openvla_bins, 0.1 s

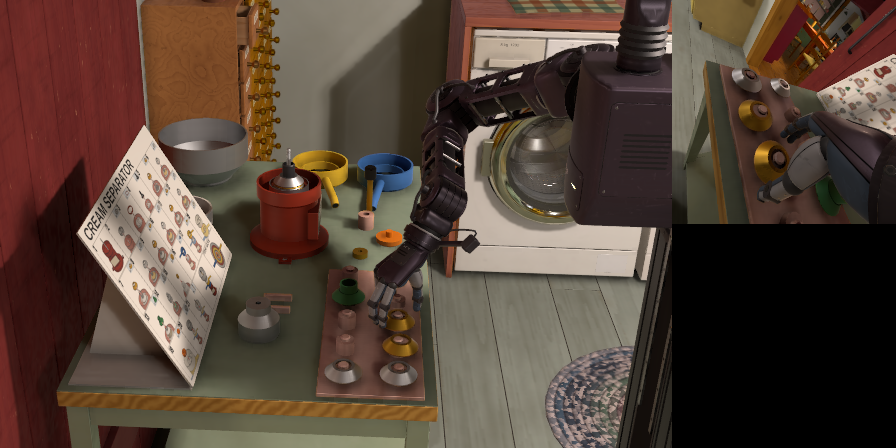R 104 147 1614, -2 90 44, -80 25 -55, 68, tips 13 -1 105, 20 79 106, 6 80 106, -8 34 55, -18 32 50. Base. Camera 892, 2 -89 -45

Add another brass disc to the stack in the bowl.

128 129 128 128 128 128 215 128 128 128 128 128 128 128 128 128 128 128 128 128 128 128 128 128 128
